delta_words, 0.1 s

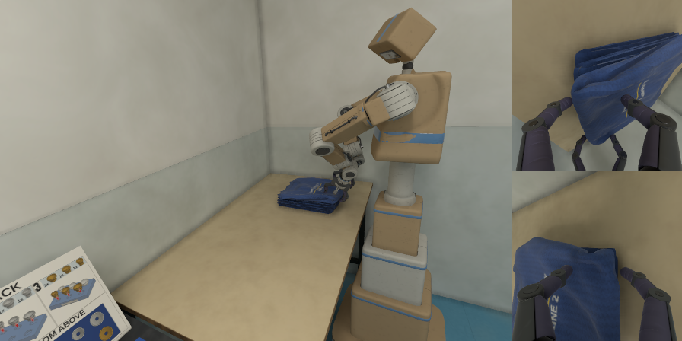R 454 599 1447, -16 81 57, 78 45 -43, 72, tips 0 -45 146, 0 44 147. L 362 600 1281, -16 81 57, -79 -45 42, 73, tips 0 45 146, 0 -44 146. Base. Camera 692, -3 31 95, 100 9 0

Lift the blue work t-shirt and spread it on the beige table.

R up 1 tipright 1 open 1t500500500i500500500 L up 1 tipright 1 open 1t500500500i500500500 B500500500
